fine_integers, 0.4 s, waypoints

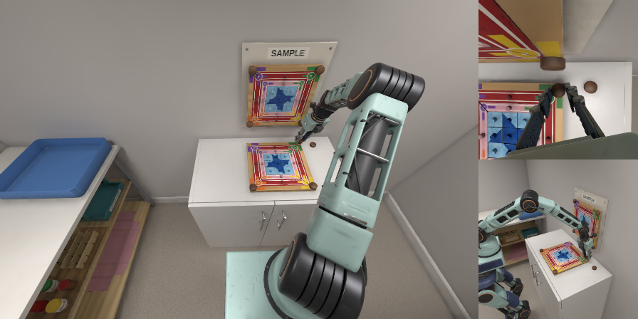R 664 -211 864, 26 8 -96, 27 -96 -1, 33. Base. Camera -4 133 1509, 63 -1 -77, -2 -100 0
66387,-21096,86371,-30434,-4121,-4190,3283,0,0,0

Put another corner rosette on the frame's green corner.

66480,-20930,85543,-30449,-4058,-4194,0,4,1,0
